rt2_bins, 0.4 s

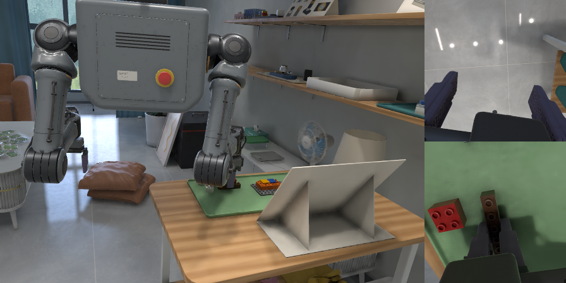R 232 -318 26, 0 0 -100, -98 -18 0, 15. L 249 302 65, 0 0 -100, 0 -100 0, 94. Base. Camera -943 -84 591, 94 -12 -31, -10 -99 8

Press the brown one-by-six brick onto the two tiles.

0 128 123 139 128 128 128 255 128 128 128 128 128 128 0 128 128 128
